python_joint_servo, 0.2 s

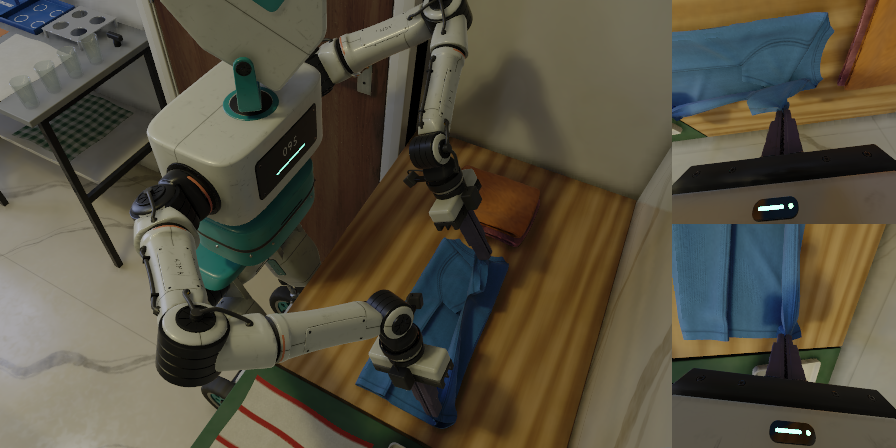R joints 111 40 -123 102 -102 57 -24, 568 -210 53, 41 0 -91, 91 1 41, 2. L joints 123 27 -122 115 73 -61 93, 533 110 129, 57 1 -82, -1 100 0, 2. Torso joints 292. Base. Camera 606 -618 1013, -32 56 -77, 87 50 -1
right.servo_j([1.931, 0.705, -2.139, 1.788, -1.780, 0.993, -0.420])
right.gripper.move(0.002)
left.servo_j([2.142, 0.475, -2.136, 2.005, 1.267, -1.073, 1.625])
left.gripper.move(0.002)
torso.move(0.292)
base.move(0.000, 0.000, 0.000)

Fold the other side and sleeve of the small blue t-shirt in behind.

right.servo_j([1.923, 0.682, -2.124, 1.724, -1.705, 1.009, -0.490])
right.gripper.move(0.000)
left.servo_j([2.137, 0.465, -2.124, 1.919, 1.312, -1.059, 1.541])
left.gripper.move(0.005)
